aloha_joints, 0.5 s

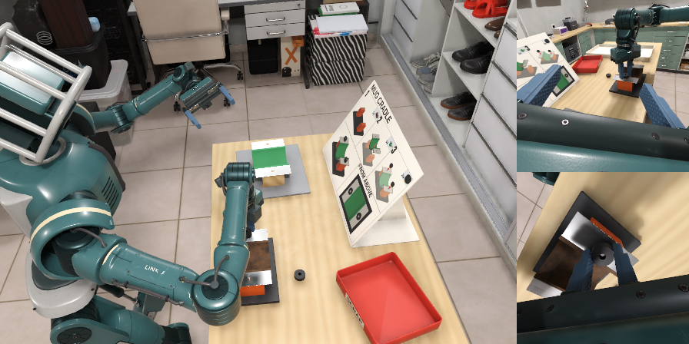R joints 83 49 -80 112 -93 96 -59, 420 -193 92, 0 0 -100, 85 53 0, 29. L joints 38 44 -19 104 124 -64 110, 467 123 265, 11 -99 -7, -94 -8 -33, 110. Torso joints 380. Base. Camera 207 -893 997, 25 68 -69, 91 -41 -6
[0.671, 0.761, -0.337, 1.818, 2.163, -1.111, 1.921, 1.00, 1.447, 0.852, -1.405, 1.963, -1.617, 1.672, -1.029, 0.26, 0.380, 0.000, 0.000, 0.000]

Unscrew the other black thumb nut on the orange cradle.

[0.665, 0.761, -0.336, 1.818, 2.163, -1.111, 1.915, 1.00, 1.449, 0.852, -1.415, 1.966, -1.617, 1.657, -2.202, 0.00, 0.383, 0.000, 0.000, 0.000]
